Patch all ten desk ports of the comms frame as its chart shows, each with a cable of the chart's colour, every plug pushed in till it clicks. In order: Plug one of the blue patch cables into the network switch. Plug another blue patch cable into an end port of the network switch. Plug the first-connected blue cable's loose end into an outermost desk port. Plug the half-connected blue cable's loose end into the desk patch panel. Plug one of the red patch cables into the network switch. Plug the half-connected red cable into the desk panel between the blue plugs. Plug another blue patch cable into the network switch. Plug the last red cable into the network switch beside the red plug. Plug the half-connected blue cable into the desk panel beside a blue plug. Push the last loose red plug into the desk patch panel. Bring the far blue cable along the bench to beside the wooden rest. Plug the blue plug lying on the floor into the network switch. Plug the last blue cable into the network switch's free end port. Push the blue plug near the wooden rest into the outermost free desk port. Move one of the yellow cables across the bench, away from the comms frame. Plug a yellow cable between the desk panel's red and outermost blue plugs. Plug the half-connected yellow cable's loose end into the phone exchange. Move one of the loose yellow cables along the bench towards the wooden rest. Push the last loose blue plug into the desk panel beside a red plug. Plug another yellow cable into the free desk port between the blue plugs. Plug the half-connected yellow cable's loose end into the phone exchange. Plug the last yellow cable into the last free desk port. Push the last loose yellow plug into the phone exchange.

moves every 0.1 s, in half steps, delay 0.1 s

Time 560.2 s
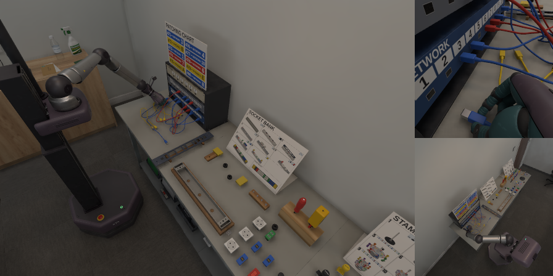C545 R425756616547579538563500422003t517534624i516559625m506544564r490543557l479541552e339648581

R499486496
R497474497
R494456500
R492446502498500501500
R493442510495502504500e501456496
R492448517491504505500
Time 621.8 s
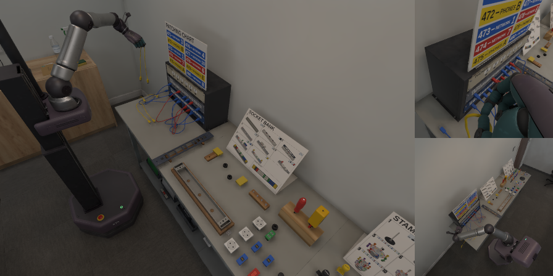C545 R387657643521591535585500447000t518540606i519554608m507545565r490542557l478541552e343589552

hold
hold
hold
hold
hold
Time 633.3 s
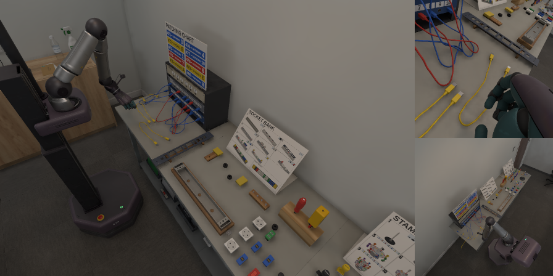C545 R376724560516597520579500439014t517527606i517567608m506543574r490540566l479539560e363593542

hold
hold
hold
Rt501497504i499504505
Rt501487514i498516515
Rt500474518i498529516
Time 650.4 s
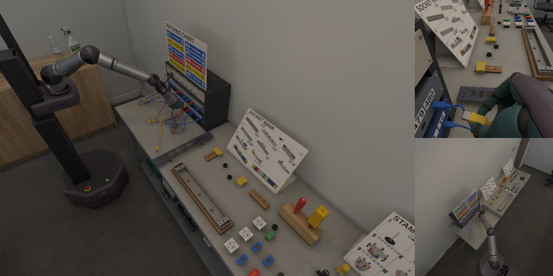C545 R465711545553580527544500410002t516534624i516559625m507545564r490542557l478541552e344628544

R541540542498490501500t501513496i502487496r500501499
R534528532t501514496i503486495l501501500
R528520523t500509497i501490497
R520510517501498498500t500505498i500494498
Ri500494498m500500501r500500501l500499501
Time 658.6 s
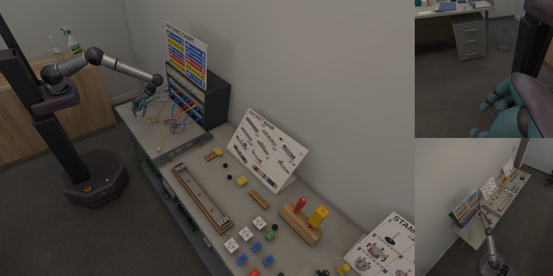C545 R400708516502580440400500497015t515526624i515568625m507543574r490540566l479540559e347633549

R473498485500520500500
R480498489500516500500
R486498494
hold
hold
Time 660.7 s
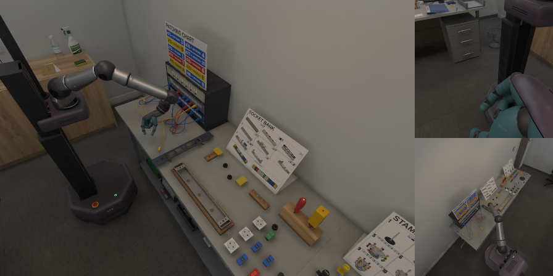C545 R422708478492580440401500512015t515526624i515568625m507543574r490540566l479540559e374632510

hold
hold
hold
hold
R497518518
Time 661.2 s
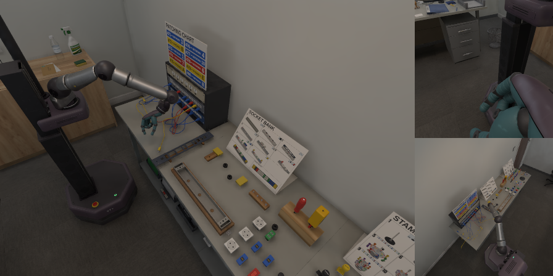C545 R422708478492580440401500512015t515526624i515568625m507543574r490540566l479540559e374632510

R496540537
R489568562
R486582573
R493594577
R510600568
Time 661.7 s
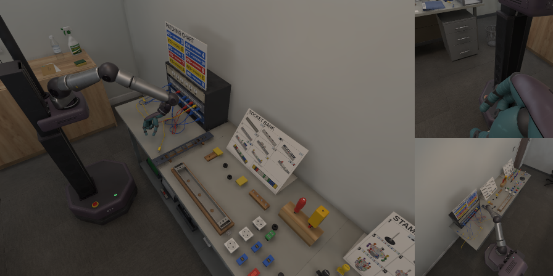C545 R421720488492579440401500512015t515526624i515568625m507543574r490540566l479540559e376636513

R525598555
R531590543
R531576535
R527564528
R521550523
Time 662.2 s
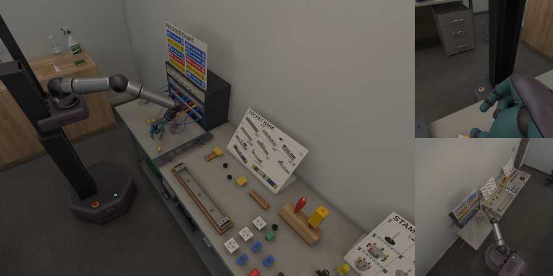C545 R426740499492579440401499513015t515526624i515568625m507543574r490540566l479540559e382656520

R515538516
R509522510
hold
hold
hold
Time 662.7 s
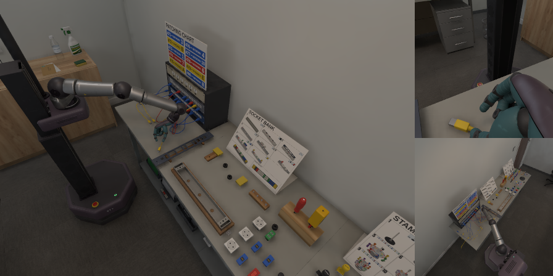C545 R429746502492579440401500512015t515526624i515568625m507543574r490540566l479540559e383670523

R497510488499496498500
R496522478500492500500
R495534468500490500500
R495536468500492500500
R495534470499494498500
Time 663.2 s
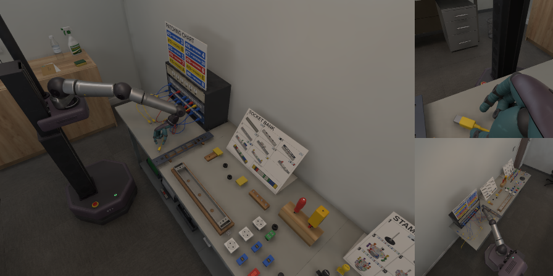C545 R429750498495579440400500508015t515526624i515568625m507543574r490540566l479540559e383670522

R495528476
R495522483500498500500
R495514489
R496508493
hold
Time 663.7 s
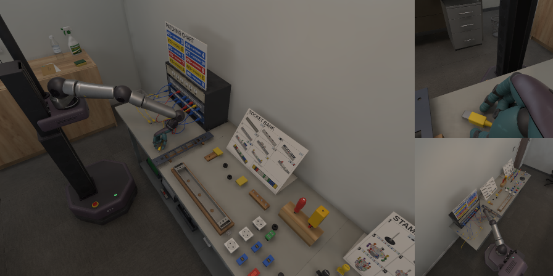C545 R429756494496579439400500506014t515526624i515568625m507543574r490540566l479540559e382674521

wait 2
Rt499505500i500495500
hold
Ri500494500
Rt500505500i501494500
Ri501494500
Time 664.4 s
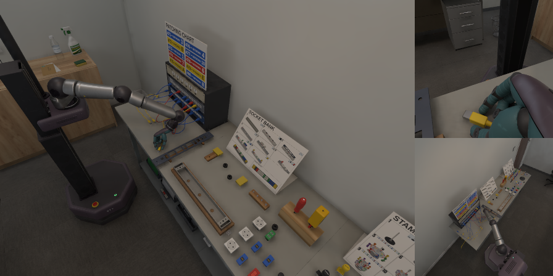C545 R429756493496579439400500506008t516530624i515563626m507543574r490540566l479540559e382674521

Rt499505500i501494500
Rt499501499i500498499
Rt499507498i501493498m500500499r500500499l500500499
Rt500512496i502488496m500500497r500500497l500500497
Rt500516495i502485495
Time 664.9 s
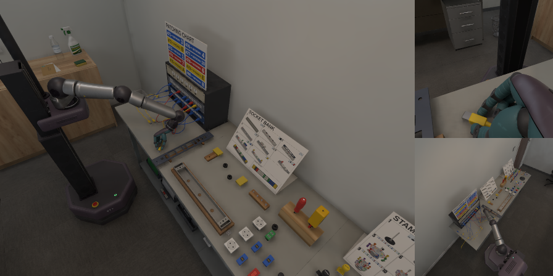C545 R429756493496579439400500506004t516532624i516558626m507544574r490540566l479540559e382674520

Rm500500497r500500497l501500497
Rt500516495m500500497r500500497
Rm500500497r500500497l501501498
Rm500500497r500500497l500500498
hold
Rm500500497r500501497l500500498
R496490499
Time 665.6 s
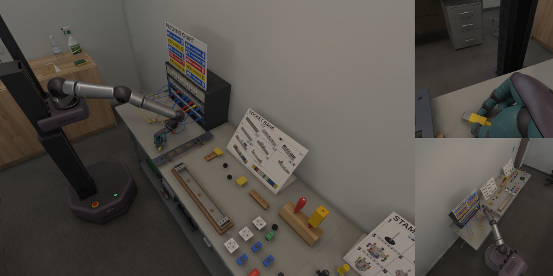C545 R429756493496579439400500506002t516534624i516557626m507544567r490540559l479540554e382674520

R492472500500496500500m500500497l500501498
R491446505500490500500t500513496i502487495m500500497r499501499
R491422513500478500500t501508498i501492497m500501498l500501499e495384510
R492412523500468500500t501507498i501493498r500502499e490374522
R495416533500460500500r500501500e482378532
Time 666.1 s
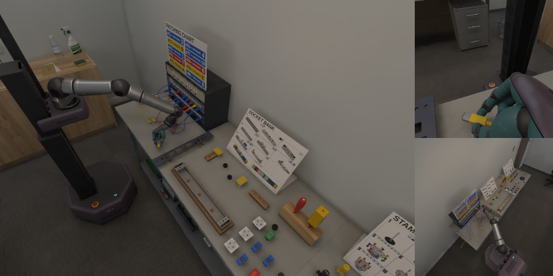C545 R428747494501579439400500498003t515534624i516558626m507545563r490541557l478541551e382663520

R499426540500458500500m500500501l500500501
R505438544500456500500
R512446547500456500500
R517454549500456500500
R519460551501456502500
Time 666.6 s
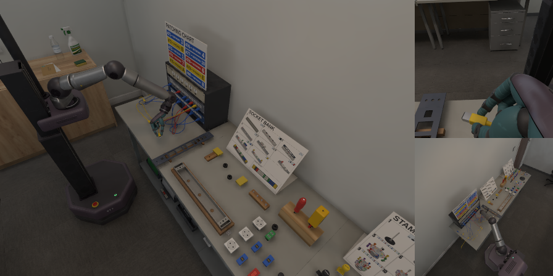C545 R430733503521579443406500466003t515534624i516558626m507545564r490542557l478541552e378641527

R520462553501456502500
R519462551500456500500
R521462550500456500500
R521464550500454500500
R521464550500454500500
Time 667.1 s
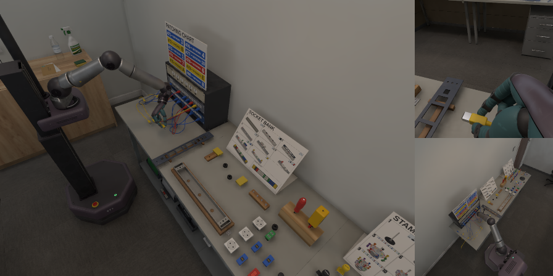C545 R435725515538580453422500437003t515534624i516558626m507545564r490542557l478541552e374630533

R521462550500454500500
R520462548500456500500
R520462548500456500500
R520464548502454499500
R523462550502454499500
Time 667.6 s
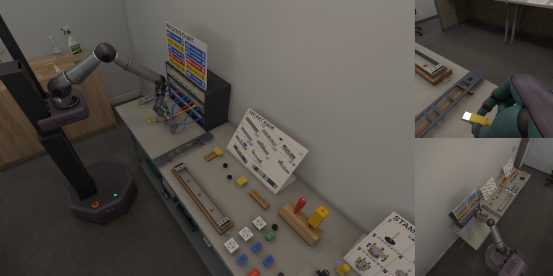C545 R441717526551580468447499415003t515534624i516558626m507545564r490542557l478541552e368622537

R524462547500454500500
R524464547500456500500t502507498r500500501
R524464547500456500500
R523464550500456500500
R523462550500454500500
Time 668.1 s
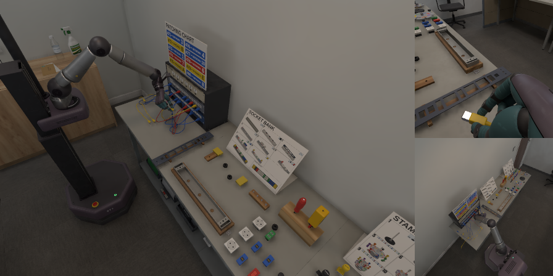C545 R447710537558580487479500402003t516534624i516558626m507545564r490542558l478541552e363614537

R524462547500454500500
R526462547500454500500
R526464547500456500500
R527464548500456500500
R529466548500456500500
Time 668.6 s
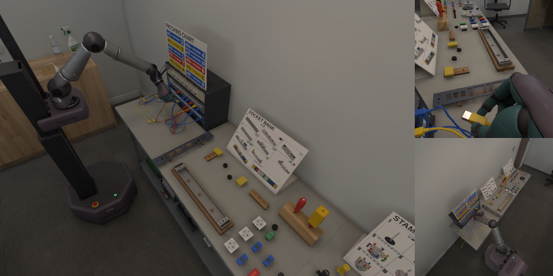C545 R452702549559580507512499401003t516534624i516558626m507545564r490542558l478541552e358608536

R530468545500458500500
R529474543500460500500
R529480543502464499500i501492497
R531484541502470499500t500506498
R534492538502476499500
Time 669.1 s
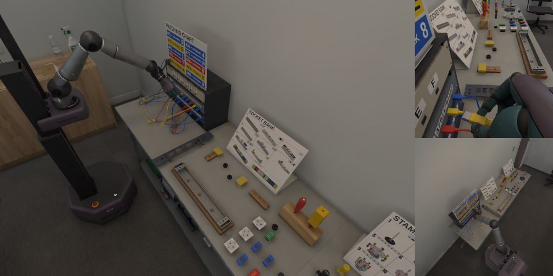C545 R459696560554581524541499409003t516534624i516558626m507545564r490542558l478541552e357606533

R533498534500484500500t500507498
R529504527500490500500
R520504517
hold
hold
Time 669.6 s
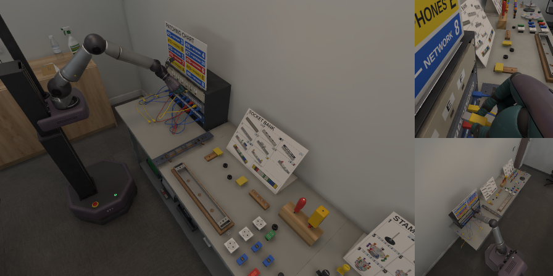C545 R465697566551581529550500413003t516533624i516558625m507545564r490542558l478541552e360609533

hold
R498498499
hold
hold
R499498498501494504500
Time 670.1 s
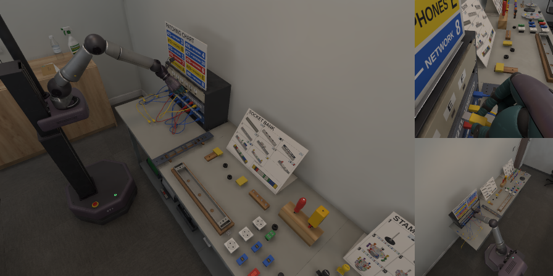C545 R465697566551581529550500413003t516533624i516558625m507545564r490542558l478541552e360610533

R503496495500486508500
R510496497500486508500
R516496506500490506500
R518498511
R514500513
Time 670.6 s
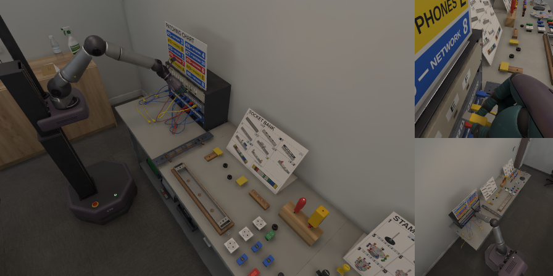C545 R468696567545583533556502417003t516533624i516558625m507545564r490542558l478541552e362611530

R511498509
R509498508
hold
hold
Rt502508498i501493498
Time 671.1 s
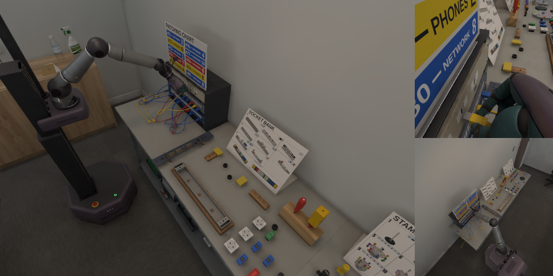C545 R470697569545583533556502417003t516533624i516558625m507545564r490542558l478541552e363613531

hold
hold
hold
Rt502509498i502491497m500500501
Rt502513496i502486495
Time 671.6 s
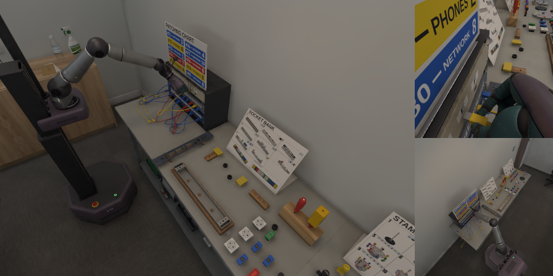C545 R470696569545583533556502417003t516534624i516558626m507545564r490542558l478541552e363613531

Rt502515495i502485494m500500499r500501499l501500499
R500498500r500501498
R501498502
R504498505
R507498508t503518494i503482493
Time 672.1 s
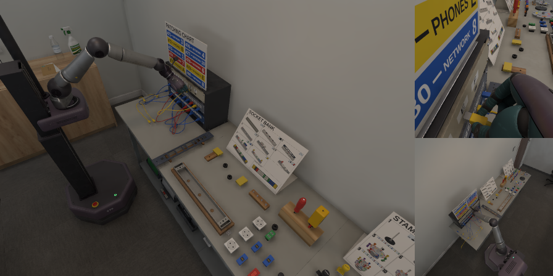C545 R470696569545583533556502417002t516534624i516558625m507545564r490543556l479541551e363613531

R507498510t503521492i504479491m500500499
R507500510t504524491i505476489
R507500510t505526489i506473487
R508500512t505529487i506470485l500501500
R510500514t506530486i507469484
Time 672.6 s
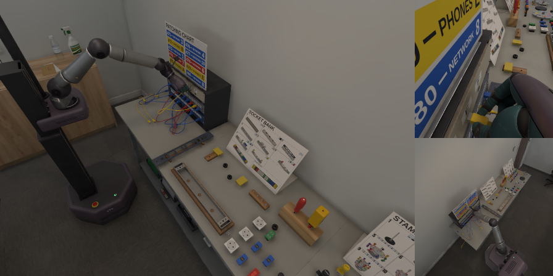C545 R471696570545583532556502417001t515535624i516558625m507545563r490543556l479541551e364614532

R511500516
R511500518
R512502519
R509502518
hold
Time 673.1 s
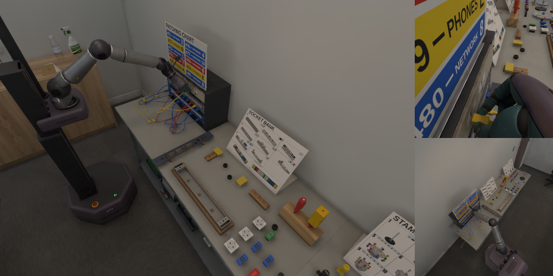C545 R472696571545583532555502417000t513536623i516558625m507545563r490543556l478542551e365616533

Rt505529487
hold
hold
hold
hold
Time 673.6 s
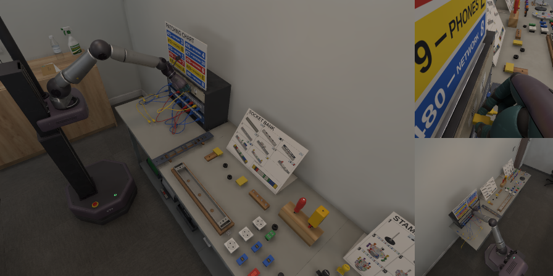C545 R473696571545583532555502417000t511537623i516559626m507545563r490543556l478542551e366616533

hold
hold
hold
hold
hold
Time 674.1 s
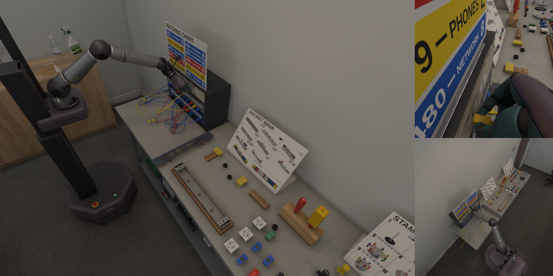C545 R473696571545583532555502417000t511537623i516559626m507545563r490543556l478542551e366616533

R502500508t505521492i504477490
R498498501500500500500t501506498i501493498
R498498499t500499500i499501500
R496496499t500496500i498503500
R485478490t500495500i499504499m500500501r500500501
R467458479t503491501i500507499m500500502r500500503l500500503
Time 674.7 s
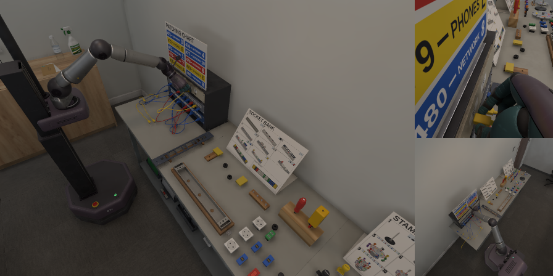C545 R473696571545583532555502417005t511534623i515562626m507545563r490543556l478542551e365616533

R441444457t503493501i500507499m499499507r500498506l501498505
R419450444500502500500t503496501i500503500m499499505r500499503l501497506
R406472442500514500500m500499504r500497504
R403496453500526500500t501500500m500500502r500498504l500500502
R412516470500538500500m500500502l500500502
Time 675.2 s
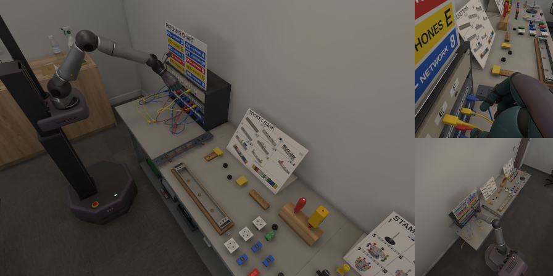C545 R458687562547583530552502414015t514526624i515568625m506543569r490540563l479539558e354603527

R426522482499544498500i500499500m500500502
R437522491499546498500m500500502r500501501
R443522496499548498500m500500502
R446522499499548498500m500500502
R448522501499548498500m500500502
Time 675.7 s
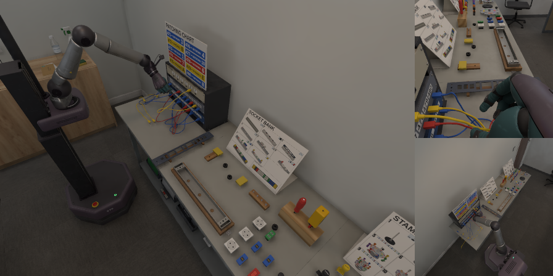C545 R444692558555582514522502402014t515527624i515568625m506543572r490540566l479539559e350600533

R448522501499546498500
R450522500500546500500
R449522498498546501500
R449520498498546499500
R450522500498546499500
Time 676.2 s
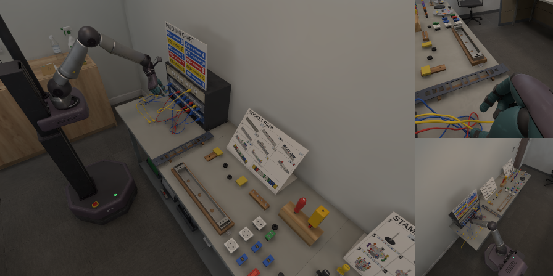C545 R433697557557582494487501401014t515527624i515568625m507543574r490540566l479539559e352603540

R450522500499546498500
R452522499499546498500
R452520499499546498500
R452520499499546498500
R452522499498546501500
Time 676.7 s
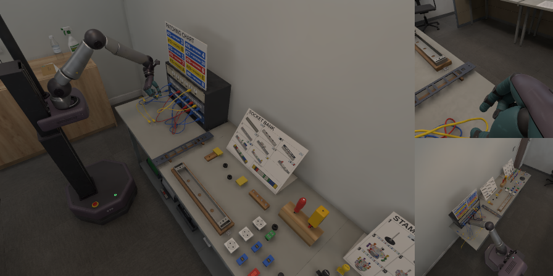C545 R422701557553580473455501411014t515527624i515568625m507543574r490540566l479539559e356608546

R454522499498546501500
R458520498498544501500e514526521
R462518497499540498500
R466516497499536498500
R470514498499530498500
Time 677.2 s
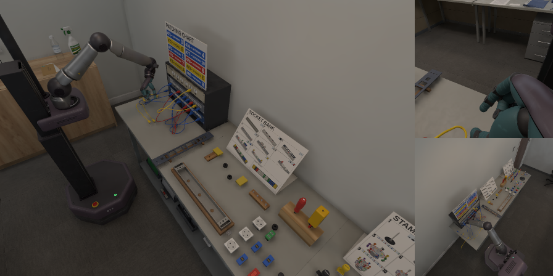C545 R413706556542580457429500430014t515527624i515568625m507543574r490540566l479539559e359614550

R477512499500526500500
R481510499500520500500
R485506498500516500500
R491502498500510500500
hold
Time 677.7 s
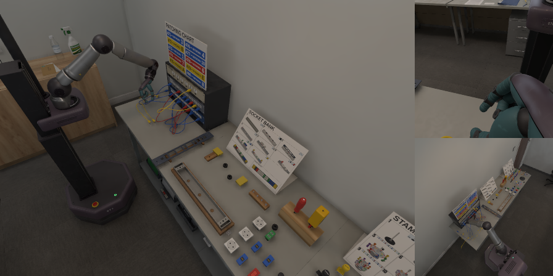C545 R408708556535579450418500443014t515527624i515568625m507543574r490540566l479539559e361617551

R498500499
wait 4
R499500496
hold
hold
B500503500
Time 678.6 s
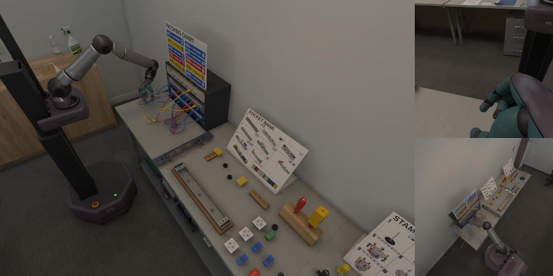C545 R408708556534579450417500444014t515527624i515568625m507543574r490540566l479539559e361617551

B499513500
B499527500
B498541499
B498552499
B497560499
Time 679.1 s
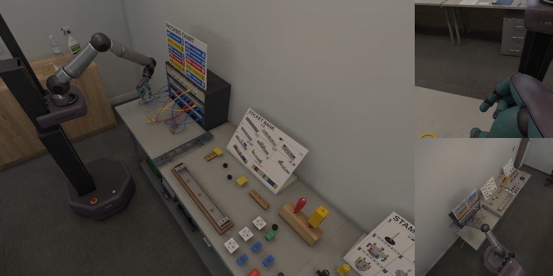C545 R401708565534579450417500444014t515527624i515568625m507543574r490540566l479539559e356617559

B497565500
B497566500
B497563500
B497557499
B497549499
